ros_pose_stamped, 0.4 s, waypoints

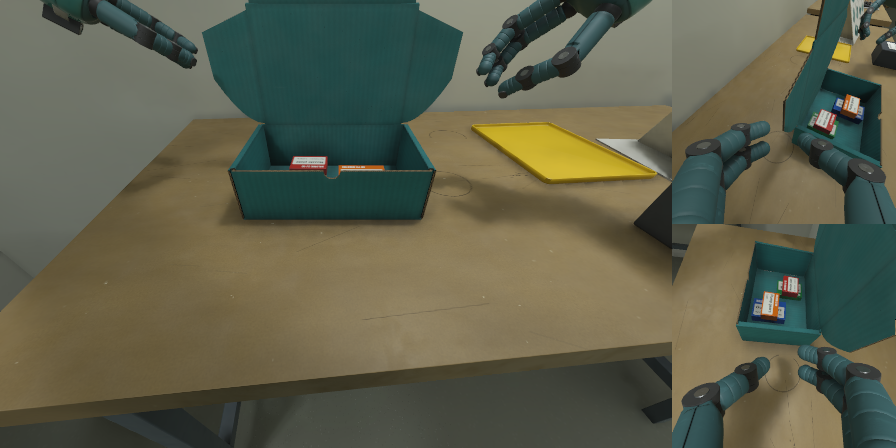R 559 -208 169, 10 64 -76, 98 8 19, 28, tips 0 -23 145, 12 22 147, -12 22 147. L 632 222 184, 35 -73 -58, -90 -44 1, 27, tips 0 23 145, 12 -22 146, -12 -22 146. Base. Head 0 40. Camera 193 0 235, 76 0 -64, 0 -100 0
right_pose: {position: {x: 0.5587, y: -0.2076, z: 0.1692}, orientation: {x: -0.611, y: -0.712, z: -0.292, w: 0.183}}
right_gripper: {position: 0.0278}
right_thumb: {thumb_x: 0.0000, thumb_y: -0.0229, thumb_z: 0.1452}
right_index: {index_x: 0.0115, index_y: 0.0220, index_z: 0.1469}
right_middle: {middle_x: -0.0115, middle_y: 0.0219, middle_z: 0.1469}
left_pose: {position: {x: 0.6320, y: 0.2218, z: 0.1843}, orientation: {x: 0.755, y: -0.470, z: 0.386, w: 0.246}}
left_gripper: {position: 0.0275}
left_thumb: {thumb_x: 0.0000, thumb_y: 0.0226, thumb_z: 0.1452}
left_index: {index_x: 0.0115, index_y: -0.0221, index_z: 0.1464}
left_middle: {middle_x: -0.0115, middle_y: -0.0218, middle_z: 0.1462}
base: {forward: 0.0000, left: 0.0000, turn_left: 0.000}
head: {pan: 0.003, tilt: 0.700}

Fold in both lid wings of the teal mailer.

right_pose: {position: {x: 0.6238, y: -0.2124, z: 0.1842}, orientation: {x: -0.731, y: -0.518, z: -0.377, w: 0.237}}
right_gripper: {position: 0.0282}
right_thumb: {thumb_x: 0.0000, thumb_y: -0.0224, thumb_z: 0.1448}
right_index: {index_x: 0.0115, index_y: 0.0221, index_z: 0.1471}
right_middle: {middle_x: -0.0115, middle_y: 0.0228, middle_z: 0.1464}
left_pose: {position: {x: 0.6360, y: 0.2218, z: 0.1843}, orientation: {x: 0.756, y: -0.468, z: 0.388, w: 0.242}}
left_gripper: {position: 0.0269}
left_thumb: {thumb_x: 0.0000, thumb_y: 0.0229, thumb_z: 0.1457}
left_index: {index_x: 0.0115, index_y: -0.0220, index_z: 0.1469}
left_middle: {middle_x: -0.0115, middle_y: -0.0216, middle_z: 0.1467}
base: {forward: -0.0002, left: 0.0004, turn_left: -0.001}
head: {pan: 0.001, tilt: 0.700}
